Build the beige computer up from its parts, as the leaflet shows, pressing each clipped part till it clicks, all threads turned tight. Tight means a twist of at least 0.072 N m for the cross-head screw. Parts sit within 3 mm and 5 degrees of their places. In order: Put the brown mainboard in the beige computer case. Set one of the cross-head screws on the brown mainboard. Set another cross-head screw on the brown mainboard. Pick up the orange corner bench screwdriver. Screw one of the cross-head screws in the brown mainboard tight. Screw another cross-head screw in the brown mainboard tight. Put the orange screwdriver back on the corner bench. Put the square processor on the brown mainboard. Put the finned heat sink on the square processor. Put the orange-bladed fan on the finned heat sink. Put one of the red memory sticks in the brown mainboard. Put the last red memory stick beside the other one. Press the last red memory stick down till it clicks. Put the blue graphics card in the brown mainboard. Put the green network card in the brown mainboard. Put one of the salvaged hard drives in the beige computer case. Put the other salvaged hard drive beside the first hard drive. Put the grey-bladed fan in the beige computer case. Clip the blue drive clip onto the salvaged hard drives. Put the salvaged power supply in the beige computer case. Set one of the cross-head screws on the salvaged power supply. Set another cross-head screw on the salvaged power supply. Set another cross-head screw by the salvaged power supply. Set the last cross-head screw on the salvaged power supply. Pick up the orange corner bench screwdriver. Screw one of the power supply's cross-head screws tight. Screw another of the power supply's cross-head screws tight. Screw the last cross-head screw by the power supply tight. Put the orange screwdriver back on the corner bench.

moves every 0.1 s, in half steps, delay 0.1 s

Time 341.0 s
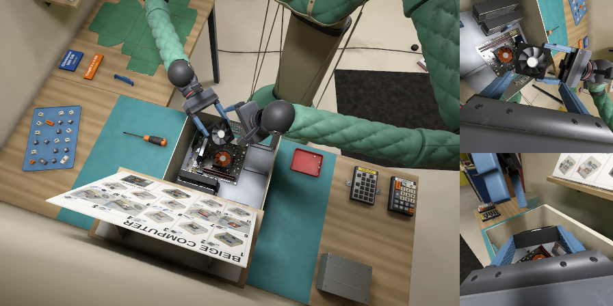C569 R491718353553539424423484438079e424718516 L504705353450581529456447573097e657667320

R527550403553542500500 L599450490472514459500
R528552398553546500500 L602448489471516457500
R527548403550548500500 L597448489472514459500
R528546405547552503500 L592448492473514462500
R528546408544554506500 L582452497476512464500
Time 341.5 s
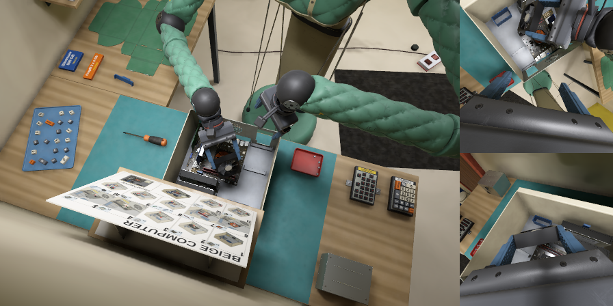C569 R498732327525571434405507471079e440727482 L529693349483598511454482587097e661651318

R530546406542556506500 L558464500482508473500
R526544411538556509500 L532478500490504483500e489480495
R526550419535554509500 L513488502e492490497
R522554432529546507500 Le494498498
R513554463517526504500
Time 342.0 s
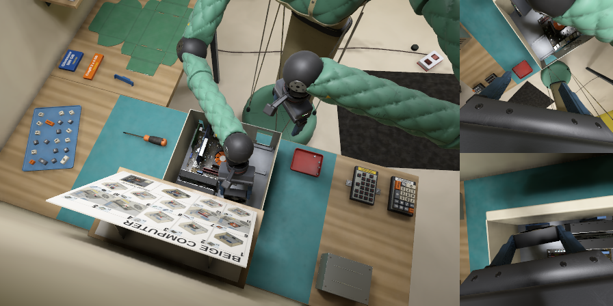C569 R504745303494591459402503521079e464724445 L540687348500600500457500590097e661643317

R505552489506510502500
R498534503
R498516506500500500500
R499504504
hold
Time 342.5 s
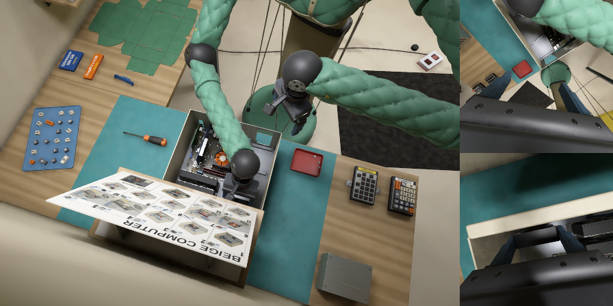C569 R505756300489593464404500529079e472724439 L540687349500600500457500590097e660643316

hold
hold
hold
hold
L496496507
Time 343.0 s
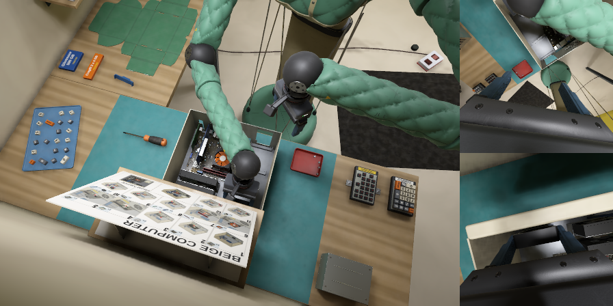C569 R506756300489593464404500529079e472724439 L540687348500600500457500590097e661643317

R497494508 L494496508
hold
hold
hold
R499508504
R498518506
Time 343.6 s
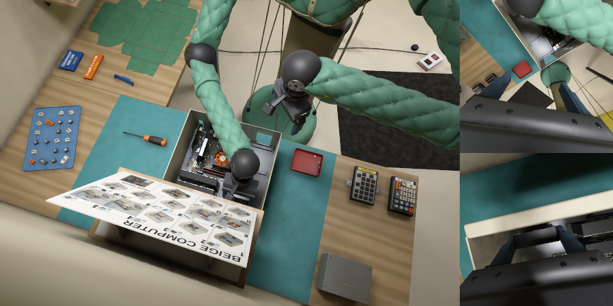C569 R505756300489593464404500529079e472724439 L540687349500600500457500590097e660643316

R498520506
R499512504
hold
R501498503
hold
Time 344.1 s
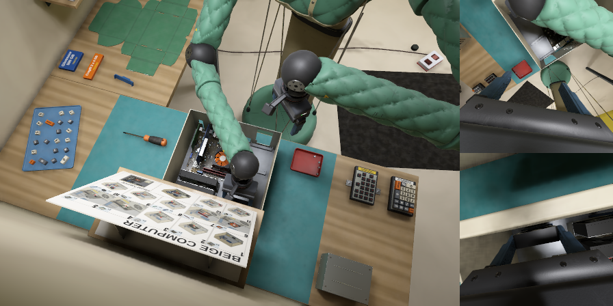C569 R505760301489593464404500529079e472725441 L540687349500600500457500590097e660643316

hold
hold
R501496503
R502496504
hold
R501496503
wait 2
R501514503
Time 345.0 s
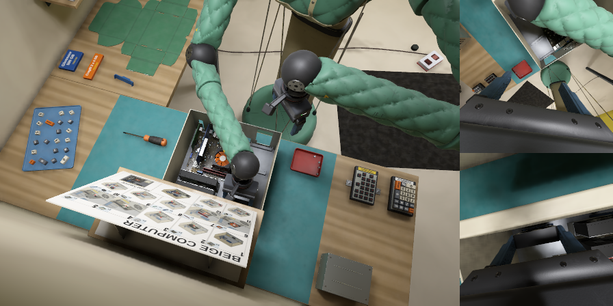C569 R505760301489593464404500529079e473725441 L540687349500600500457500590097e660643316

R501532503
R499538504
R499532504
R501520503
R501510503
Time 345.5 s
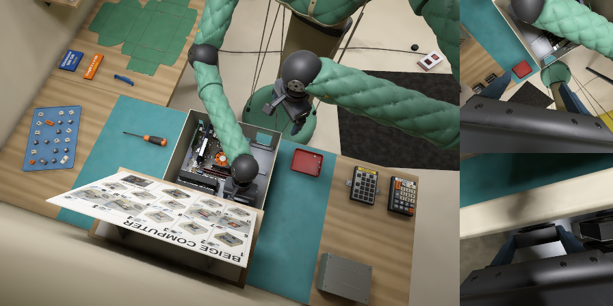C569 R505768301489593464404500529079e474727442 L540687349500600500457500590097e660643316

R499502504
hold
hold
R499498504500500500511
hold
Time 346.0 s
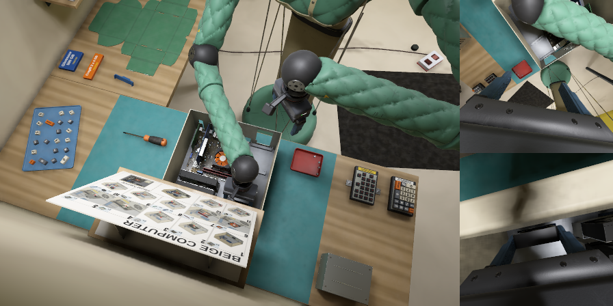C569 R505769301489593464404500529079e475728442 L540687349500600500457500590097e660643316

hold
hold
R501480506e497488486
R502450511
R490428525
R474426545503500499500
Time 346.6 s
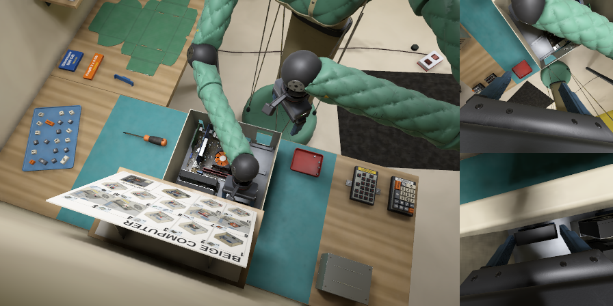C569 R505765302489593464404500529090e473727442 L540687349500600500457500590097e660643316

R452430564504502498500 L478510507504504508460
R436434577505504496500 L446534509515508525460
R427442583507504497500e440492546 L421552509522510535460
R423444585507502497500e436488548 L412558508526510540460
R423446585507502497520e441488552 L411556510525510541466
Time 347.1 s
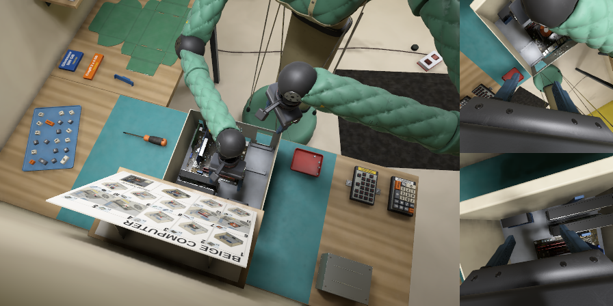C569 R493748318490594467405501531090e459726453 L530693350486599510463485592057e660649317

R421450589507502497500e442490557 L411556510526510544500
R422454590507502497500 L417550509525508541500
R420460593507504497500 L425546507523508537500
R420466593507504497500 L442534507517506528500
R419472595 L462520506511504519500
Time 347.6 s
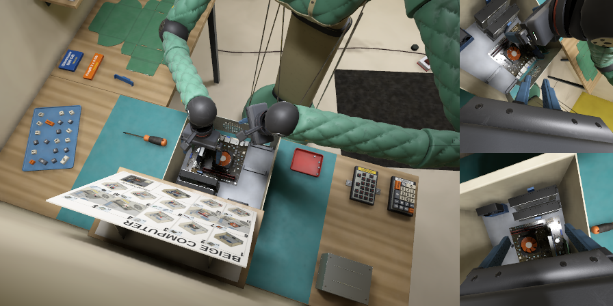C569 R473736340491596472406501533110e443724471 L508708351456583534481454587023e657666320

R417480594507502497500 L481506504505500511500
R415490597507504497500
R419502595507504497500 L499500504
R419514595507504497500e461484587
R419524595507502497500 Le489500498
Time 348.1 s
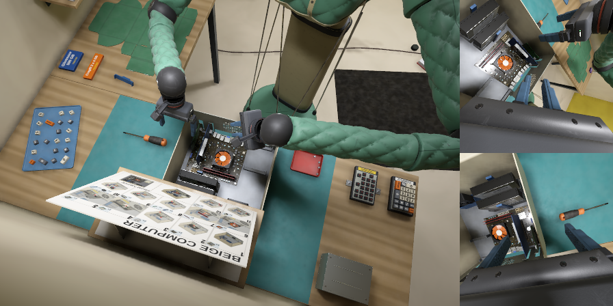C569 R451732365493597477406501535110e431722494 L503711352449577539487448585023e657671321

R418530592507502497500
R417536594508504498500
R422536590508504498500
R420536593507504497500
R423534593507504497500
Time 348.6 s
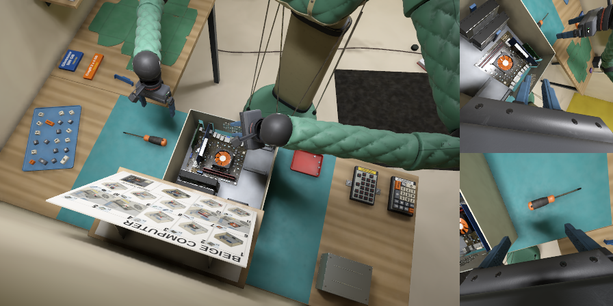C569 R430741389494598484408501538110e424717520 L503711352449577539487449585023e657670321

R424534591507504497500
R420536593508504498500
R421536591508504498500
R421534591507504497500
R421534591507504497500
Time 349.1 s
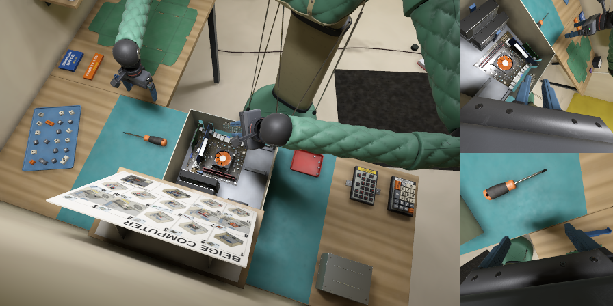C569 R409751413496599490409501541110e420709544 L502711352449577539487449585023e657670321

R423536593507504497500
R425534589508502498500
R424534591508502498500
R428532584506504499500
R435530579506504499500
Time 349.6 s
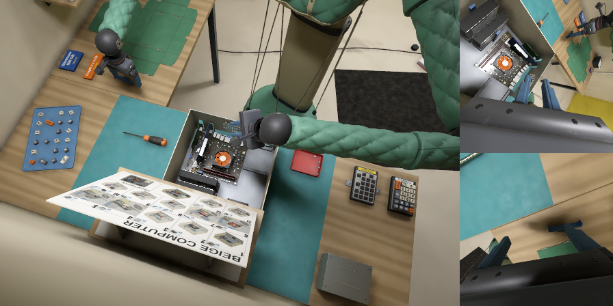C569 R388761436499600497410501544110e419699562 L502711352449577539487449585023e657670321

R447522563506502499500
R469510539
R485502519
R498498506
hold
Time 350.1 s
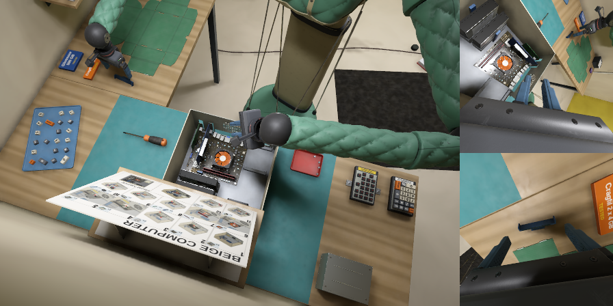C569 R376766450500600500411500545110e419694569 L502711352449577539487449585023e657670321

hold
hold
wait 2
R506496499 L506498499
R507496497 L509498497
hold
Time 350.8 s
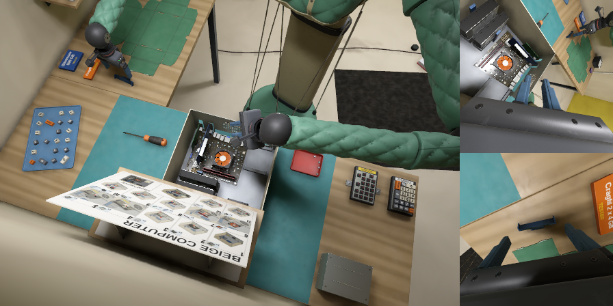C569 R376767450500600500411500545110e419694569 L502711352449577539487449585023e657670321

hold
hold
R502530501500502500500
R501562503
R502572504
R501558503
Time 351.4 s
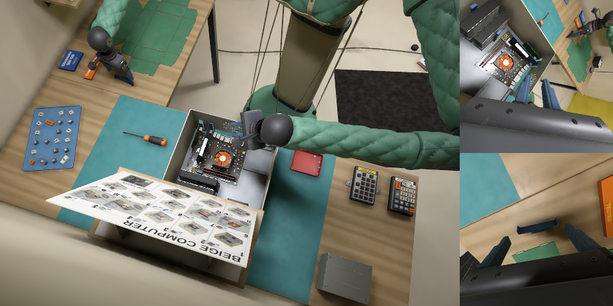C569 R376773450500600500411500546110e420697568 L503711352449577539487449585023e657670321

R504540501
R503524502
R503508502
hold
hold
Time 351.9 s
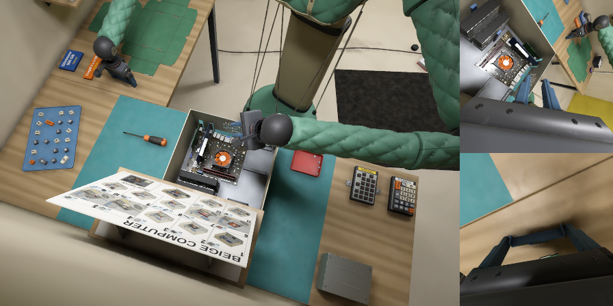C569 R376784451500600500411500546110e422702566 L503711352449577539487449585023e657670321

R501496498500500500460
R501496498500500500460
R502496501500500500460
R503496502500500500460
R503494502500500500490
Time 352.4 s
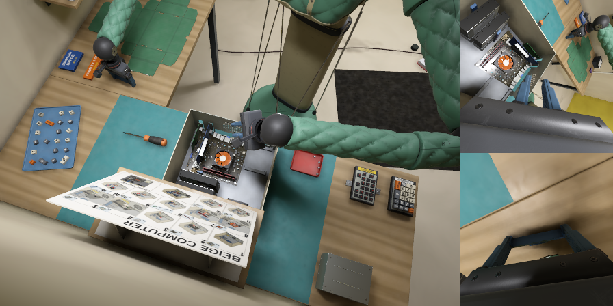C569 R376784450500600500411500546099e422702566 L503711352449577539487449585023e657670321

R503496499500500500490
R502496501501500503490
hold
R502496501500500500500
R503496499
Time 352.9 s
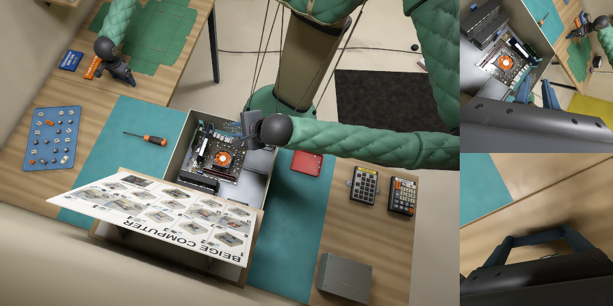C569 R376784450499600500411499546099e422702566 L503711352449577539487449585023e657670321

hold
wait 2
R506470499500502500500 L493496500505496496500
R512444493499506497500 L482496498508490491500
R537434467500520486500 L478496497511488488500
R565444440499534473500 L478496497512488489500
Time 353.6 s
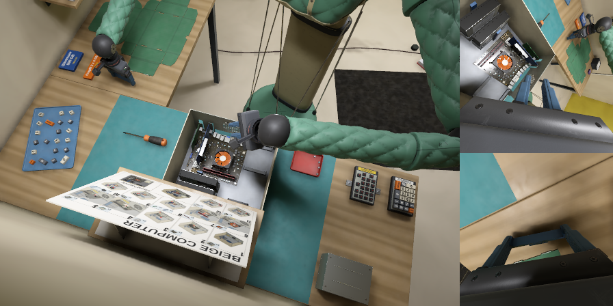C569 R377778450501600500412501548099e421700567 L501711351450577539482446583023e655670321

R583448421500542468500 L479496495511488491500
R584450419498544467500 L479496495510488490500
R586450416499546466500 L479496498511488488500
R586450416499546466500 L478494500512488489500
R586450416499546466500 L478496500512486489500
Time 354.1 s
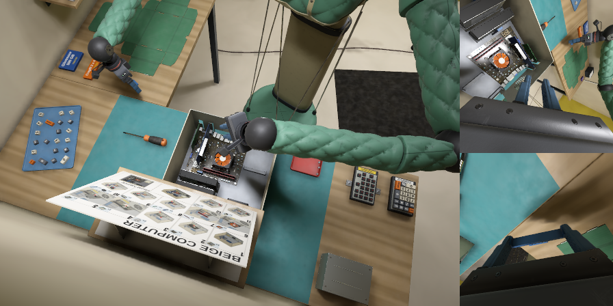C569 R396765431527596494438522576099e424710554 L494711350454578542468441574023e646671319

R585450417499546466500 L479496498510486490500
R582450418499544466500 L479496498510488490500
R584448415502542465500 L478494497511488488500
R582450418506540463500 L478496497511488488500
R583448416510538461500 L478496497512488489500e457498495
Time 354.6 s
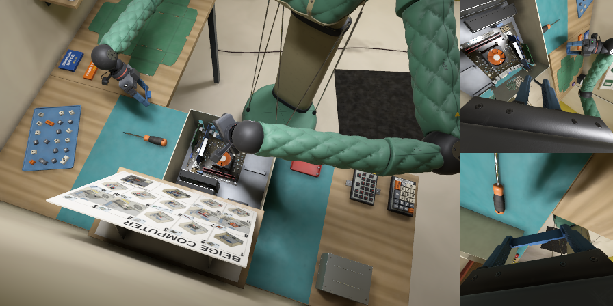C569 R417753408550584479482534592099e431724539 L488710350457578545453438563023e638671318

R583448416511534459500 L479496498511488491500
R583446416514532458500 L479494498510488490500
R583448421518530456500 L478494500510488490500
R583446421519528455500 L477494499512486489500
R582444418520528453500 L477496499512486489500
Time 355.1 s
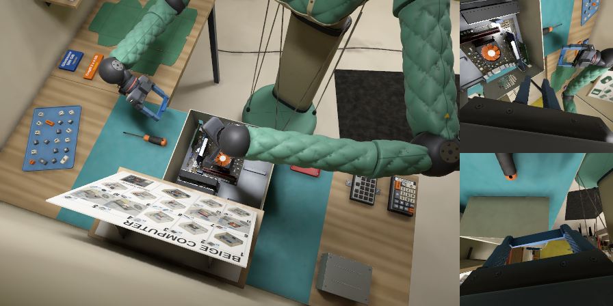C569 R438740386569565469523521595099e441734520 L481710349460578548440438551023e630670317

R581446417520528453500 L477496499511488488500
R581446417520526453500 L477496499511488488500
R577448422520526456500 L477494499510488490500
R572450426518524459500 L478494500510488490500
R563454436515522464500 L478494500510488490500
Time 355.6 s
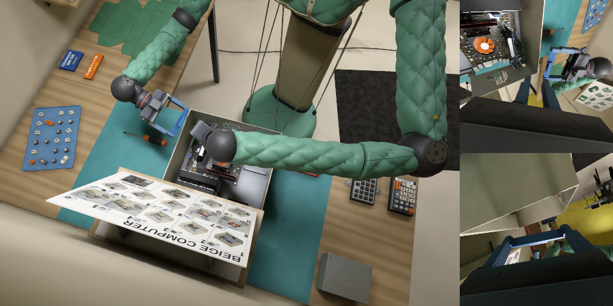C569 R459726364583539460548487587099e454742501 L475710348463577552429440537023e622671317

R542466456510516475500 L486496503506492494500
R523480477506510485500
L501496503500500500500
hold
hold
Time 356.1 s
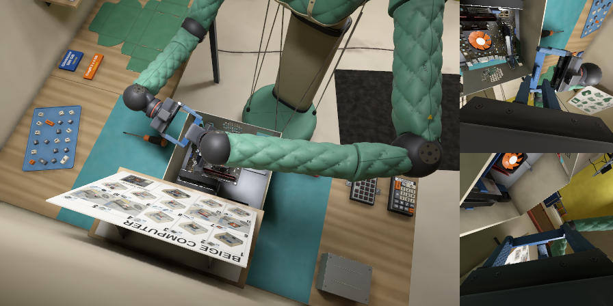C569 R469720353584525453554470579099e462746493 L472709347463576554424442530023e619671317

R501498503
hold
hold
hold
R499498504 L499498504
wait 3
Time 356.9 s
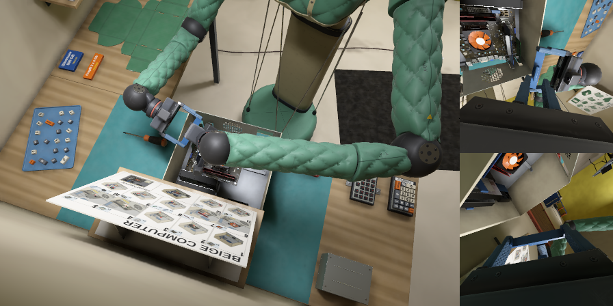C569 R469720353584525452554470579099e462746493 L472709348463576554424442530023e618671317

L494512513
L487526523
L485532526500498500500
L485526522
L489522519
R501496503 L492514516
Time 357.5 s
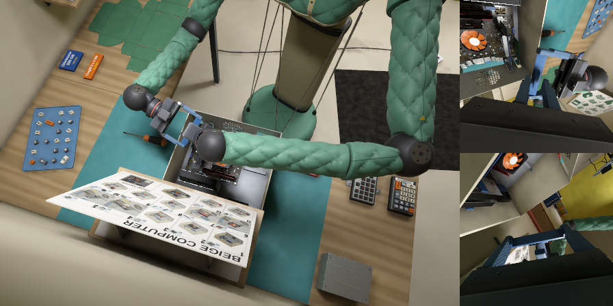C569 R469720353584525452554470579099e462746493 L469715352463576553424442529023e616674318

L498508511
Le487500501
hold
hold
L501496503
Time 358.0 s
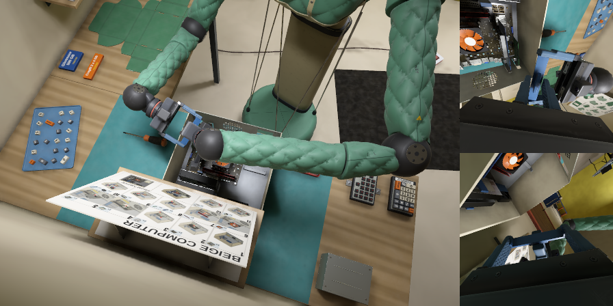C569 R469720353584525452554470579099e462746493 L468718353463576553424442529023e615675319

L501496503500500500477
hold
hold
L501498503
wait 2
R501496503500500500511
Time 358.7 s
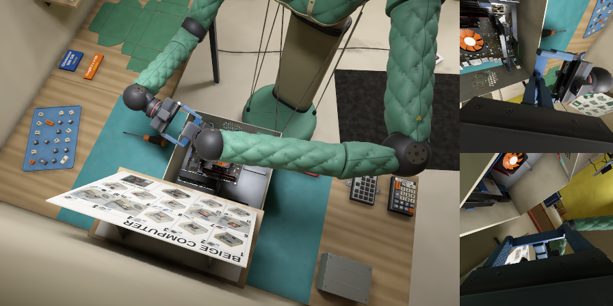C569 R469720353584525452554470579099e462746493 L467718353463576554424442529007e615675319

hold
hold
hold
R488494511
R464488524
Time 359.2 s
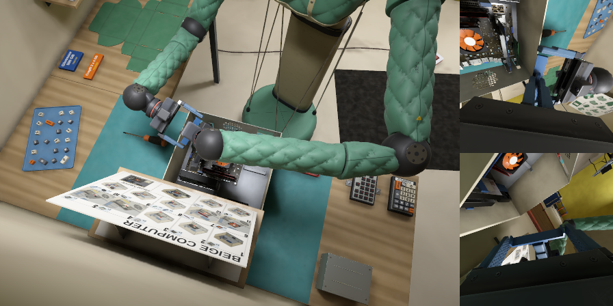C569 R469720353584525453553470579110e462746493 L467718353463576553424442529007e615675319

R447482532
R444480532
R462484525 L498516482490496490500
R474490516 L499548441469490474500
R490494508 L500570411454486461500
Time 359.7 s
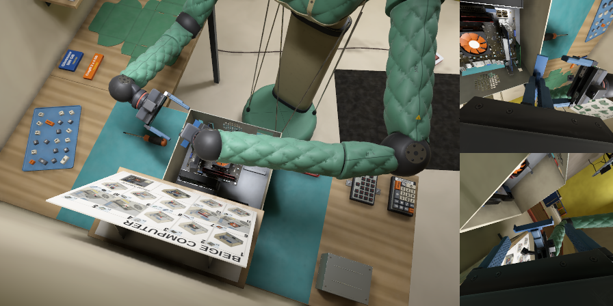C569 R457716360584525452554470579110e456743497 L467721350466580549421447530007e614674318

R498496503 L500576396449482458500
L502574400449482458500e414456502
L504574401449482458500e402462509
L502564426461488469500
L504558459477494484500
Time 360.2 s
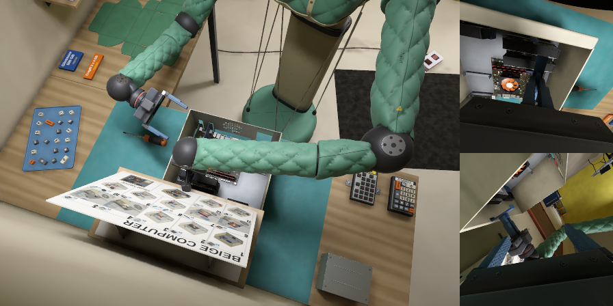C569 R456716360584525453554470579110e455743498 L467741325495600506405494530007e597662318

L505546486489498495500
L507528497
L504510501
hold
R502498501
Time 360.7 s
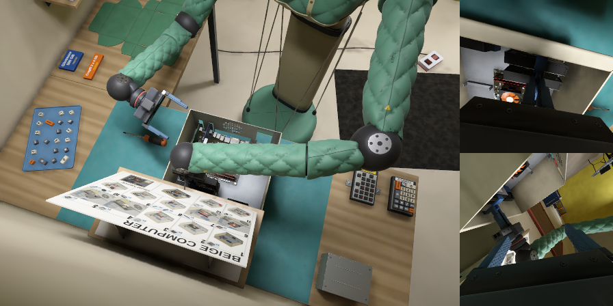C569 R456716360584525452554470579110e456743498 L467750321500600499404500529007e591664319

hold
hold
L503512499503500499500
L505524496504498498500
L507524497
L504516498
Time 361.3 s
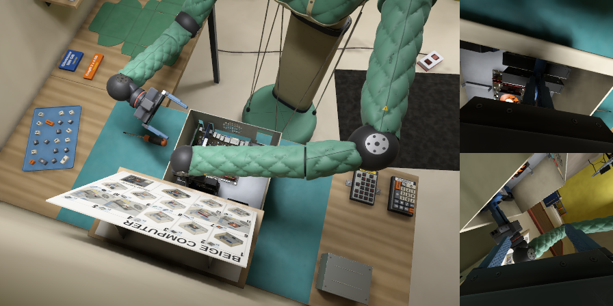C569 R456716360584525453554470579110e456743498 L468754321501600501404500528007e591666320

hold
L502500501
L502496501500500500500
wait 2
L503500502
L503504502
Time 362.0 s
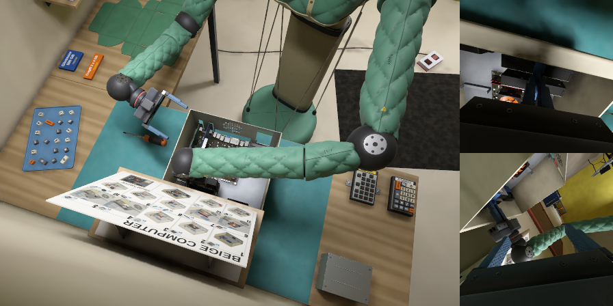C569 R456716360584525453554470579110e456743498 L468755321501600501404501528007e590667320

L502508501e483508508
L502512501e480508508
L502518501
L502522501
hold
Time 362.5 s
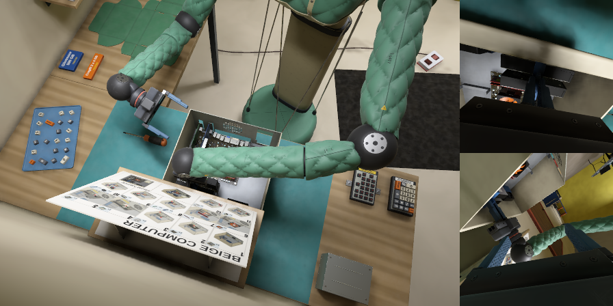C569 R456716361584525453554470579110e456743498 L468756321500600500404500528007e590667321

hold
L502510501
L502502501
L502500501
hold
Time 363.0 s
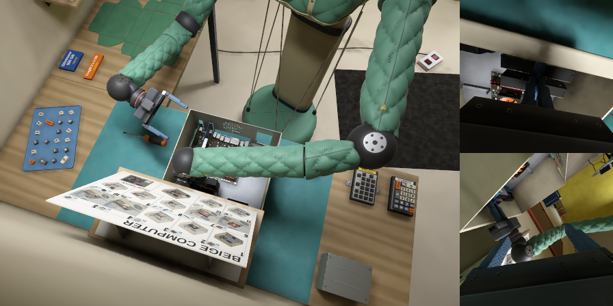C569 R456716360584525453553470579110e456743497 L468757321501600500404501528007e590667321

hold
L500498500
L500494500
L500492500
L500490500
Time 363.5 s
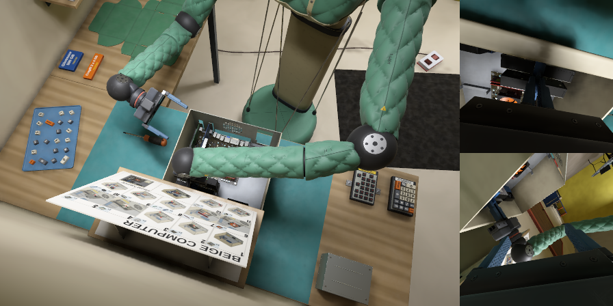C569 R456716360584525452554470579110e456743498 L468757321501600500404501528007e590667320

hold
hold
L500490500503500499511
hold
hold
hold
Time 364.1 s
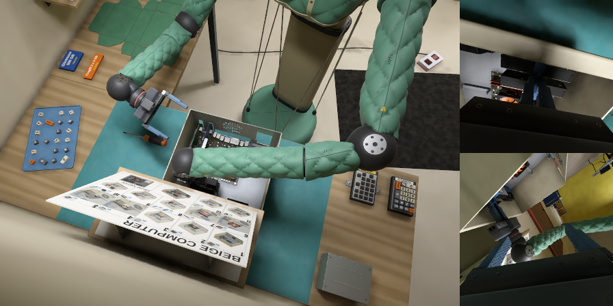C569 R456716360584525452554470579110e456743498 L468756321501600501404501528018e590667320

L510482500500500500500
L522454496497500501500
L549438488493500503500e541468482
L585446478491500503500e572466476
L610456470488502504500e595472477
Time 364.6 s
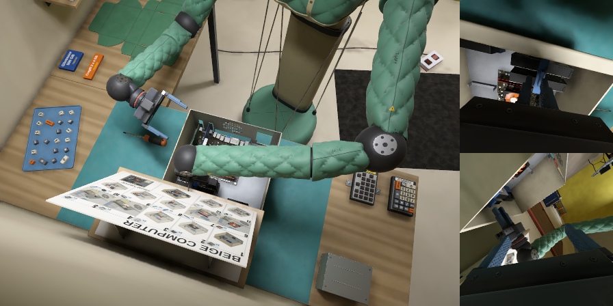C569 R456716360584525453553470579110e456743498 L472748319500600499404501528018e596662318

L616460468488502504500e606476482
L616458465488500504540e603474487
L616460465488500504540e607474492
L610466466489500502540e602480499
L612470460489500502540e603482505
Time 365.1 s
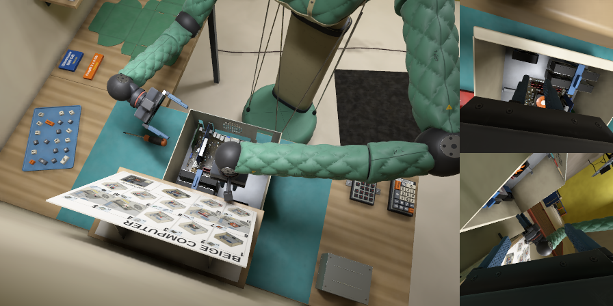C569 R456716360584525452554470579110e456743498 L501738310496599487404500529041e627653313

L614476454491500503525e603480509
L613484451492500502500
L611492447494500501500
L607498445494500501500
L604502440494500501500e579488522
